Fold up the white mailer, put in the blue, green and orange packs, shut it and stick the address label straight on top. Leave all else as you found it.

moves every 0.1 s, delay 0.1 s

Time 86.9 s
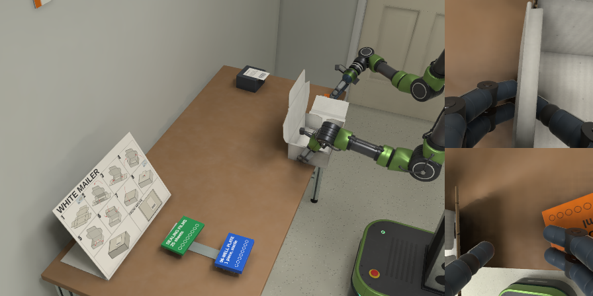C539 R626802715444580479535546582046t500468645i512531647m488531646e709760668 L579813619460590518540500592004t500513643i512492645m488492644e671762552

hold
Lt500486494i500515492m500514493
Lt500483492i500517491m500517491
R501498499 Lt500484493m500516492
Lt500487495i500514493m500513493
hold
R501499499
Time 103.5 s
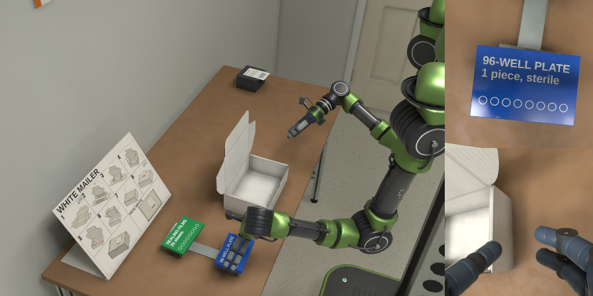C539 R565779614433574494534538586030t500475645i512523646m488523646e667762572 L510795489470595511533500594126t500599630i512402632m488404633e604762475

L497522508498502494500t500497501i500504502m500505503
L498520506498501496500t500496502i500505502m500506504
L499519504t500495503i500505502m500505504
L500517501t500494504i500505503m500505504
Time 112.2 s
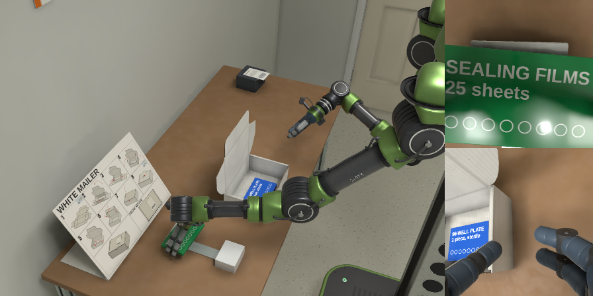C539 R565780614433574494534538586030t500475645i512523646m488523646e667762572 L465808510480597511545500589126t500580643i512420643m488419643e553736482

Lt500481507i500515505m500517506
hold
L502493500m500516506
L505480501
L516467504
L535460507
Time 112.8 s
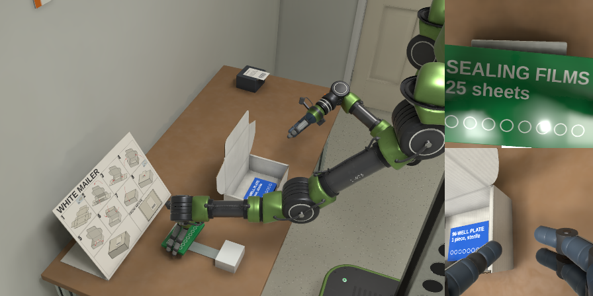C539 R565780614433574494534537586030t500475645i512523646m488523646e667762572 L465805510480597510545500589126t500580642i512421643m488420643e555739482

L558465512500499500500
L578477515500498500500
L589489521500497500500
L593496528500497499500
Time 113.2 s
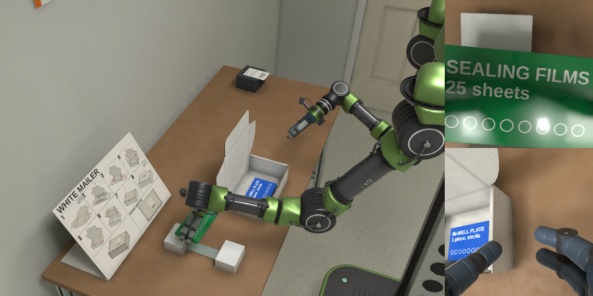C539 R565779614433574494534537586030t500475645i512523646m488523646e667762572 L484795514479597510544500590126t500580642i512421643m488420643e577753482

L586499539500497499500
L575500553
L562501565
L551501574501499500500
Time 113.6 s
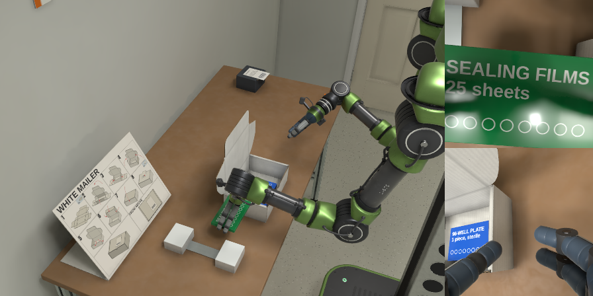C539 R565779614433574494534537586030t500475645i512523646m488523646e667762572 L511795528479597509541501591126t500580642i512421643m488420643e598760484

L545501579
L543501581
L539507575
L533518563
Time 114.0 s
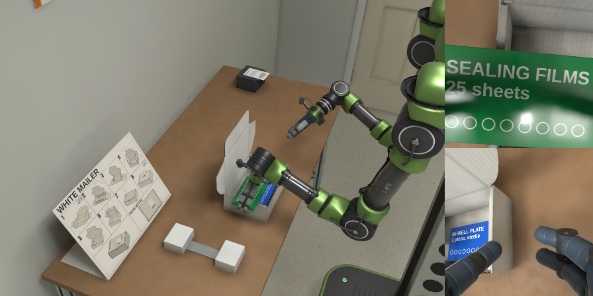C539 R565780614433574494534537586030t500475645i512523646m488523646e667762572 L526795554479597509540501592126t500580642i512421643m488420643e601761488

L523530544
L513540525
L506541510
L502535502
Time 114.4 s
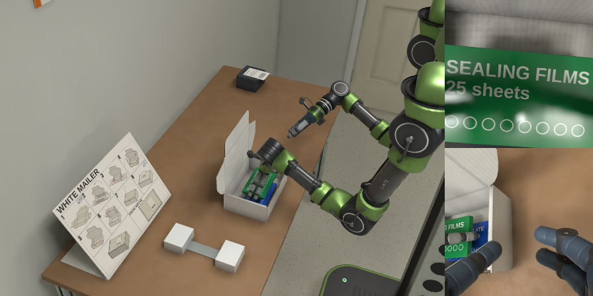C539 R565780614433574494534538586030t500475645i512523646m488523646e667762572 L533805569479597509540501591126t500580642i512421643m488420643e602760491

L501524499
L501513499
hold
hold
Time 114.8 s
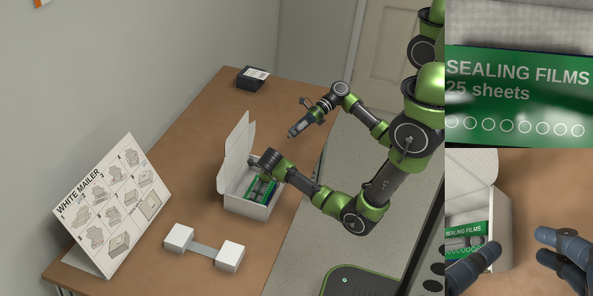C539 R565780614433574494534538586030t500475645i512523646m488523646e667762572 L533813569479597509540500591126t500580642i512421643m488420643e603761490

hold
R507501512500504498500t500492500i500509500m500509500 Lt500491504i500507503m500508503
R515504527499509496500t500483500i500518500m500517500 L501498499t500499500i500500501m500500501
R525506545498515493500t500477500i500524500m500524500 L501485500t500501499i500498499m500499499
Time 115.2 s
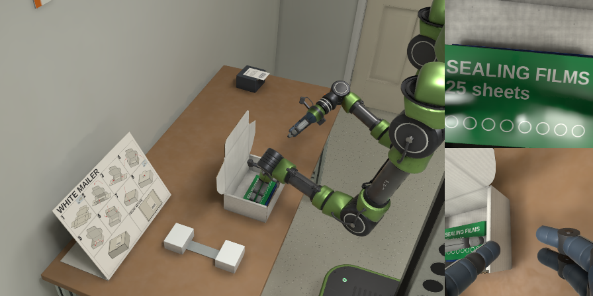C539 R567780618434575496538537585045t500468646i512530647m488530647e666762572 L533813569479597510540500591126t500581642i512420643m488419643e603761490

R531509557497519492500t500481500i500520500m500520500 L500469499t500503498i500498498m500498498
R535510564497521491500 L499452498t500504497i500497497m500497497
R537511567496522490500 L498443492501500500500t500506497i500495497m500495497
R537511568496522489500 L493447474504499501500
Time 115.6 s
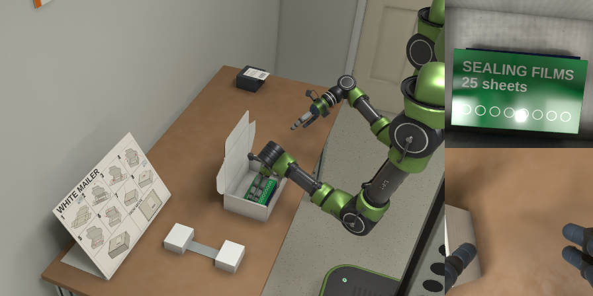C539 R577784638442581507559536572082t500450646i512549647m488549647e662763574 L533800568479597510541500591126t500585639i512417641m488416640e602760491

R537511569497523489500 L488458453507499502500i500497498
R537510569497523489500 L483470435510499503500t500500499m500499499
R537510569497523489500 L481478427512499504500
R537510569497523489500 L483482424515499505500
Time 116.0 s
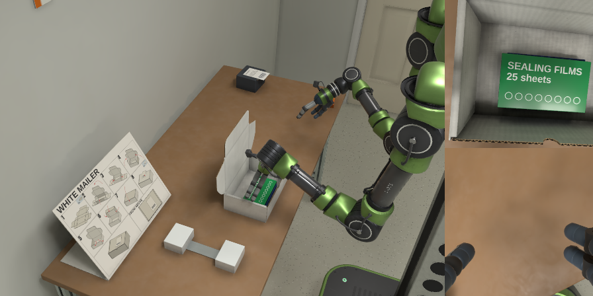C539 R589788662456588516579530553083t500449646i512550647m488550647e658763583 L528788551476595520540491591126t500587638i512414639m488414639e607762483

R537511570497523490500 L486483425518498507500i500499500
R537511570497522490500 L490483427521496509500
R537510570497522489500 L494484431523495511500
R537510570497523489500 L497486442522494510500
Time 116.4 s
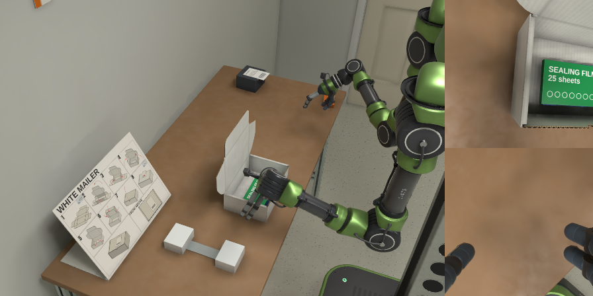C539 R601792686471593521593522530083t500449646i512550647m488550647e655761597 L524782527467585540539474588126t500587638i512413639m488414639e618763477

R537510570497523489500 L499489454518495509500
R536511570497523489500 L499493472511497506500
R536510570497522489500
R535510568498522490500 L500500495502499501500
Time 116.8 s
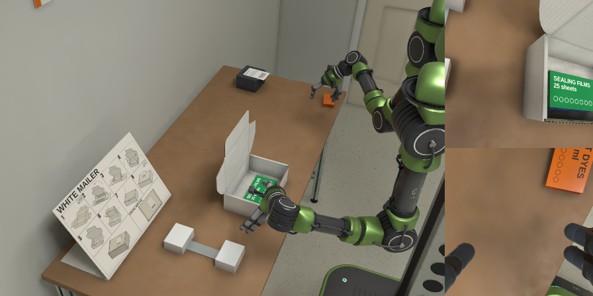C539 R614796709488597522599511504083t500449646i512550647m488550647e653756613 L524779516458575551538463585126t500587638i512413639m488414639e624763477

R533509564498520490500 L500500498
R528507553498517492500
R521504541499513494500
R513502524500508496500
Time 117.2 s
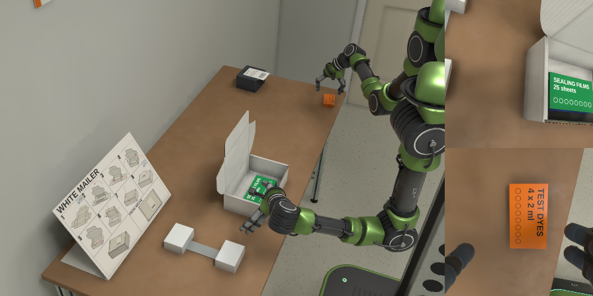C539 R624799728502598520599502483083t500449646i512550647m488550647e652748629 L523779516458575552537462585126t500587638i512413639m488414639e624763477

R506500511
hold
hold
hold
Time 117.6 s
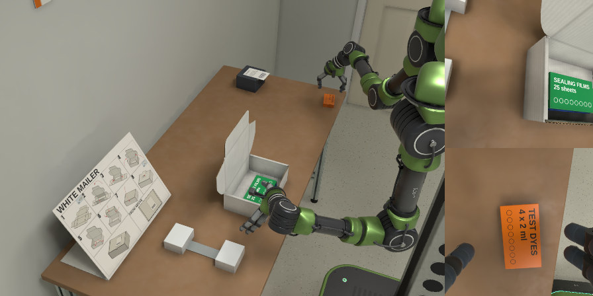C539 R625799731504598520598500480083t500449646i512550647m488550647e652747631 L523779516458575551537462585126t500587638i512413639m488414639e624763477

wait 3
R500498498 L500500498
hold
hold
R500498499
hold
hold
R500511497500501500500t500504500i500495500m500495500 Lt500494504i500510506m500508505
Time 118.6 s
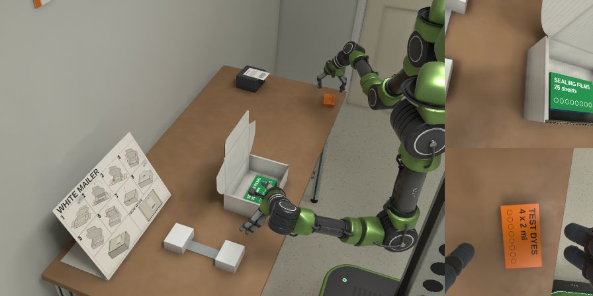C539 R625799731505598520598500480083t500449646i512550647m488550647e652747631 L523779516458575551537463585126t500587638i512413639m488414639e624763477

R501523496500502500500 Lt500490507i500513508m500511507
R501533494500502500500t500505500i500495500m500495500 Li500513507m500511507
R501535495500502500500t500505500i500495500m500495500 Lt500490504i500512503m500511504
R501534496t500505500i500495500m500495500 Lt500488502i500512501m500512502
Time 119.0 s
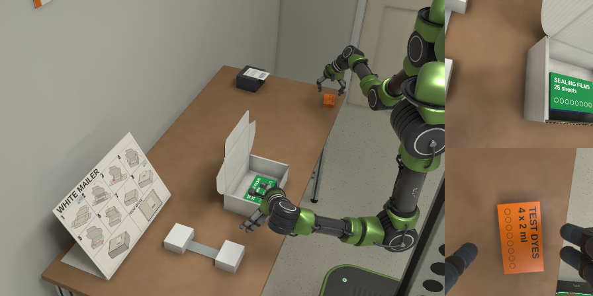C539 R625807730505598520598500478074t500454646i512545647m488545647e652748630 L523779516458575551537462585126t500578644i512426646m488424645e624763477

R501529497t500505500i500495500m500495500 Lt500489501i500512500m500512500
R501518498t500505500i500495500m500495500 Lt500487501i500511500m500512500
R500508498t500505500i500495500m500495500 Lt500488500i500511500m500511500
Rt500505500i500495500m500495500 Lt500488500i500512500m500512500
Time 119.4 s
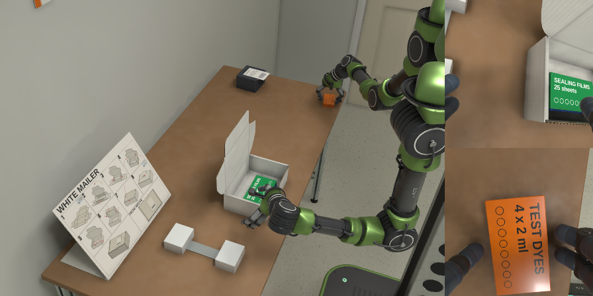C539 R625816730505598520597499478063t500460646i512539647m488539647e652747630 L523779516458575551537463585106t500563646i512441647m488440647e624763477

Rt500505500i500495500m500495500 Lt500489500i500512500m500512500
R500500499t500505500i500495500m500495500 Lt500488500i500512500m500512500
Rt500505500i500495500m500495500 L500500499t500488500i500512500m500512500
Rt500505500i500495500m500495500 Lt500489500i500505500m500510500
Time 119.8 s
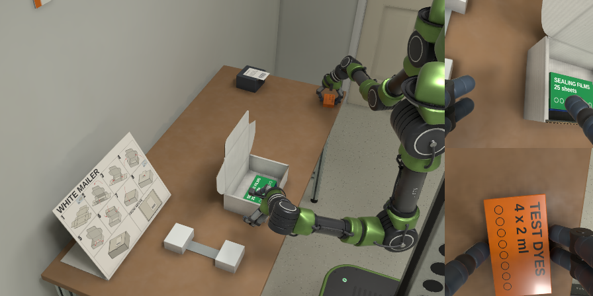C539 R625816730505598520597499478052t500466646i512534647m488536647e652747630 L523779516458575551537462585077t500548646i512455647m488454647e624763477

Rt500501500i500499500m500495500 Lt500495500i500505500m500505500
Rm500495500 Lt500496500i500503500m500503500
R500499499m500495500 L501499499t500497500i500504500m500503500
Rt500506499i500496499m500497500 Lt500499500i500501500m500501500
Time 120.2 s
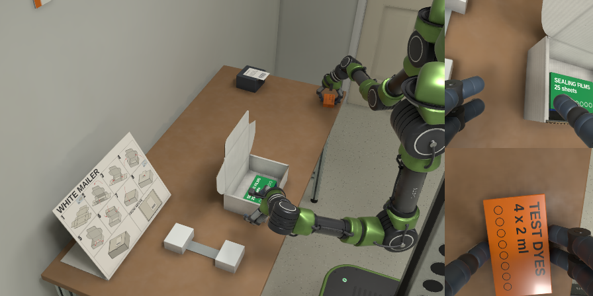C539 R625816730506598520597499478050t500466646i512533647m488533647e652747630 L523779516458575551537462585061t500540646i512462647m488462647e624763477

Rt500513497i500491498m500493499 Lt500499500m500501500
R501500499t500518495i500487497m500488498 L500500499
Rt500517495i500486497m500487497
Ri500485497m500486497
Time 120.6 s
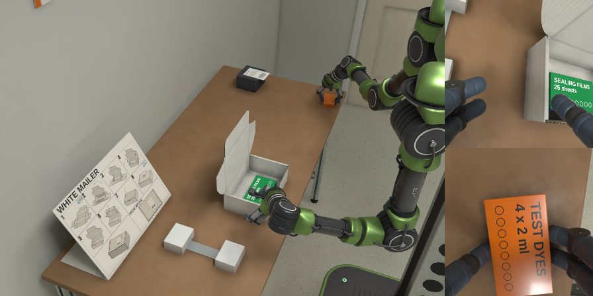C539 R625816730505598520597499478046t500470645i512533647m488533646e652747630 L523779516458575551537462585060t500539646i512462647m488462647e624763477

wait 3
R500496499
R499484497
R495469491
R488455479
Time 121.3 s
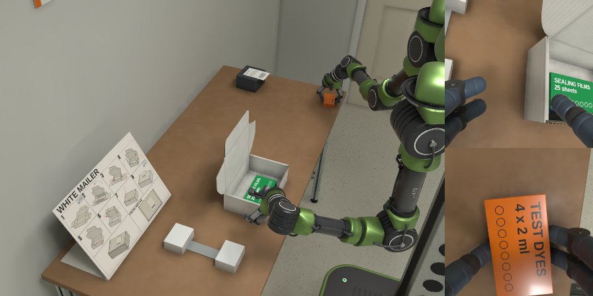C539 R625814730505598520597499477046t500470645i512533647m488533646e652748629 L523779516458575551537463585060t500539646i512462647m488462647e624763477

R481449466 L501500498
R475448454500498500500
R470455445500494500500
R464470434500487500500
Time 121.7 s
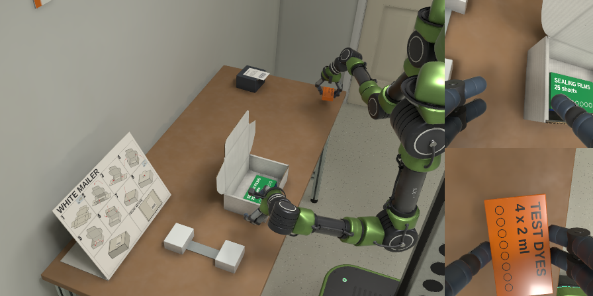C539 R618798719505598521598500479046t500470645i512532647m488533646e651754618 L523779516458575551537463585060t500539646i512462647m488462647e624763477

R458485425500481500500
R455494419499477500500
R453498417499475500500
R453499416499475500500
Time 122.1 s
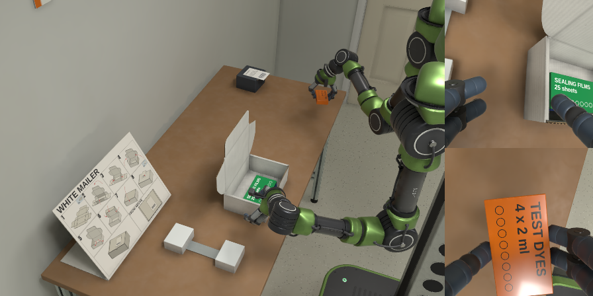C539 R605792694501598522600500499046t500470645i512532647m488533646e651760602 L523780516458575551537463585060t500539646i512462647m488462647e624763477

R453500416499475500500
R453500416499475500500
R453500417499475500500
R454500417499475501500
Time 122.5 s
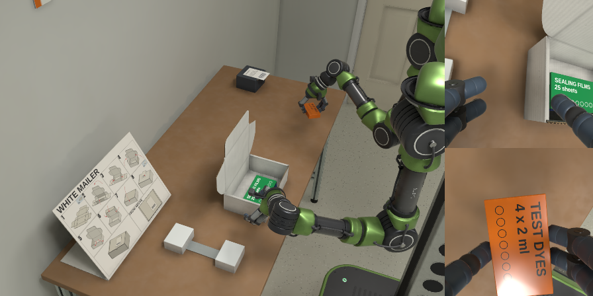C539 R589792667495598521596499527046t500470645i512532647m488533646e653762589 L523780515458575551537463585060t500539646i512462647m488462647e624763477

R454500418499476501500
R455501420499478501500
R455501421499479501500
R455501422499480501500
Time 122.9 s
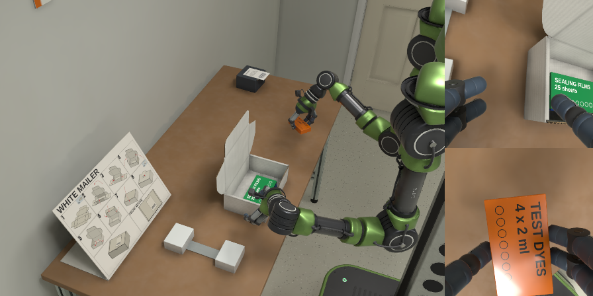C539 R574792640490598519586499552046t500470645i512532647m488533646e656763582 L523780515458575551537462585060t500539646i512462647m488462647e624763477

R455501422499480500500
R455501422499480500500
R455501422499480501500
R455500422499480501500
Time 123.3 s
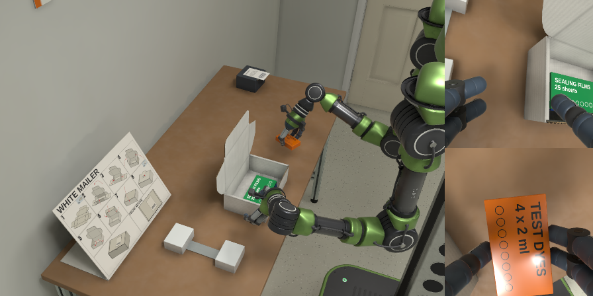C539 R559792614487598516572498569046t500470645i512532647m488533646e653763582 L523780515458575551537462585060t500539646i512462647m488462647e624763477

R456500422499480501500
R455500422499480501500
R456503424499481501500
R460509430499482500500
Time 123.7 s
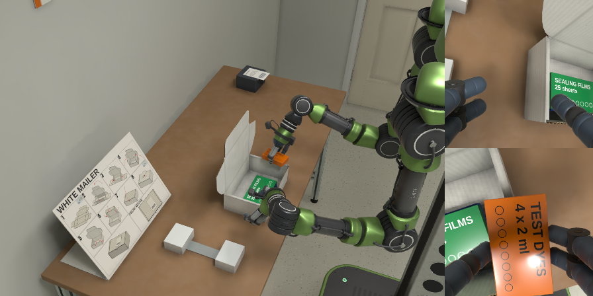C539 R544793588483598513555499584046t500470645i512532647m488533646e644761581 L523780515458575551537462585060t500539646i512462647m488462647e624763477

R467518441499485500500
R479530461
R490537480499495501500
R497534493
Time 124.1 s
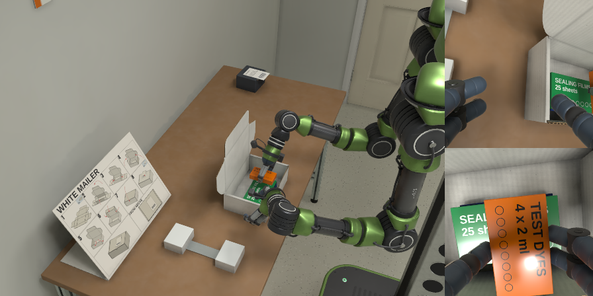C539 R534799570482598510541499591046t500470645i512532647m488533646e637760579 L523780515458575552537462585060t500539646i512462647m488462647e624763477

R500526498
R500515500
hold
hold
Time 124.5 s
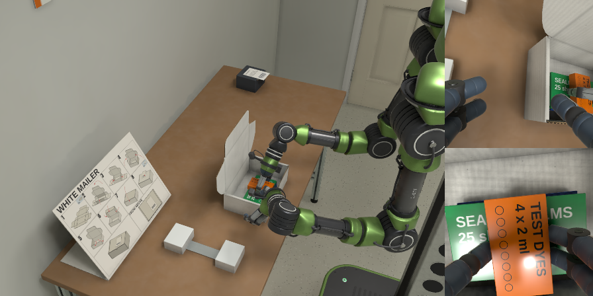C539 R534808569481598509540500592046t500470645i512532647m488533646e637760579 L523780515458575552537462585060t500539646i512462647m488462647e624763477

R501500500
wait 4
R502500501 L502498501
hold
hold
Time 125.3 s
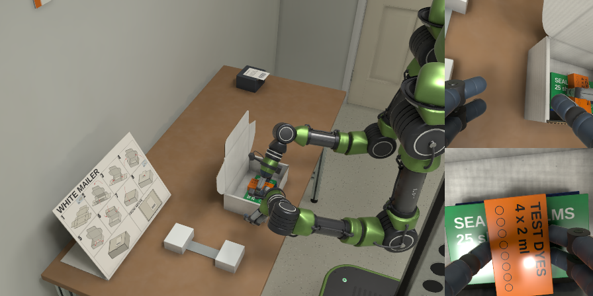C539 R534808569481598509540500592046t500470645i512532647m488533646e638760579 L523779515458575552537462585060t500539646i512462647m488462647e624763477

hold
R501499500t500513497i500486497m500488497
R501496500t500506499i500494499m500494499 L501497502499500501500
R501485500t500499500i500501500m500501500 L505489510497500503500
R502471501t500499500i500502500m500502500 L509479521495499507500
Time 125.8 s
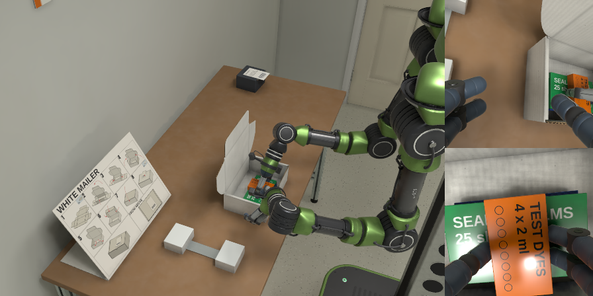C539 R534807569481598509540500592048t500468645i512533647m488533646e638760579 L523778516457575551537464585060t500539646i512462647m488462647e625763477

R506457509501500502500t500498500i500503500m500503500 L515465534491499512500
R514451518502500505500t500497500i500504500m500504500 L520455544489499515500
R525458533504500509500t500493500i500505500m500506500 L522448550488499517500
R534471546505500512500m500504500 L521446553488498518500
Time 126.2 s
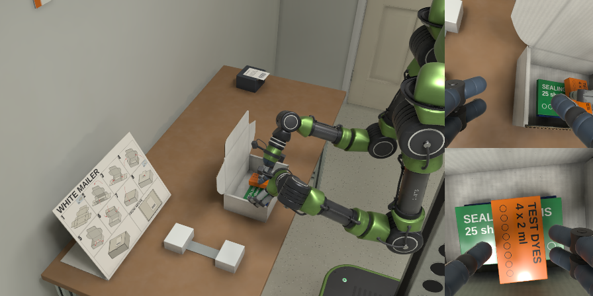C539 R537792575476597511540500592056t500464645i512537647m488538646e641761580 L528766529446573541540480589060t500539646i512462647m488462647e629762475

R540484554507500513500i500502500m500502500 L515446554491498519500
R542492556507500513500 L508448556494498519500
R541501552508500512500 L499453556498499518500
R537508546507500511500 L491458555502499517500
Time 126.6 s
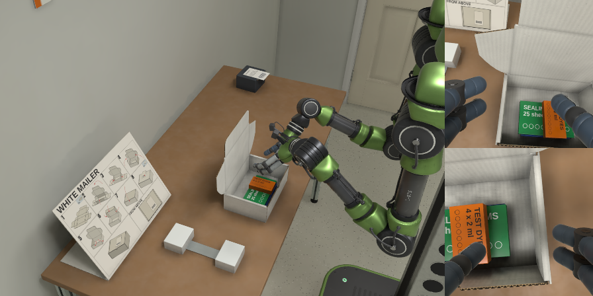C539 R550788593462591517540500592062t500460645i512539647m488539646e658763579 L531748547430564532540498591060t500539646i512462647m488462647e622763474

R529515534506500508500 L484463553504500516500
R519518522 L481467551506500515500
R510521510 L483472543506501513500
R504522504501501501500 L486479534505501510500
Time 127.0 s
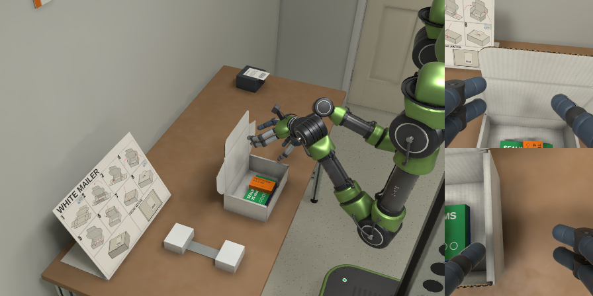C539 R557794602455587521540498592062t500460645i512539647m488539646e668762576 L524737565420549535540500592060t500539646i512462647m488462647e612762483

R502516501 L492487520
L497493509502500503500
Rt500500501
hold
